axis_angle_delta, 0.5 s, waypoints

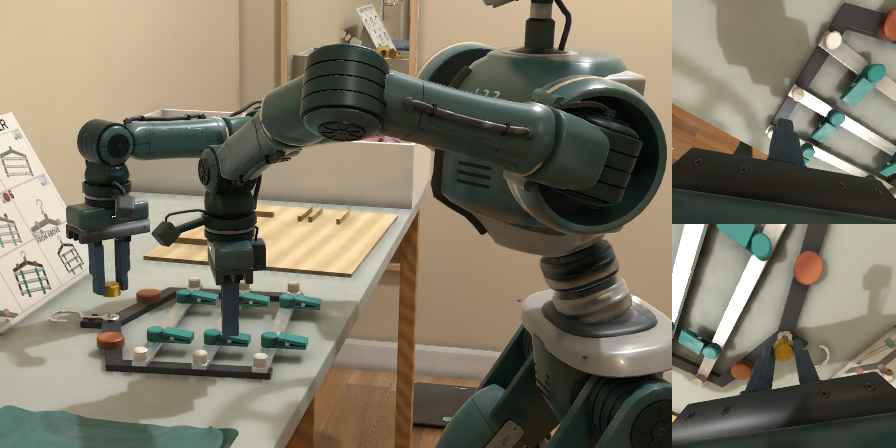R 589 -201 66, 0 0 -100, 87 49 0, 27. L 438 15 69, 0 0 -100, 0 -100 0, 0. Base. Camera 585 1377 556, -20 -95 -25, -98 20 2

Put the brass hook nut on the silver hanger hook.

right position: 0.1 0.1 -0.4; rotation: -0.11 -0.18 0.98 0.8; gripper: 1.7
left position: 0.0 0.0 -0.7; rotation: -0.60 -0.70 -0.39 0.2
base: 0.0 0.0 0.0
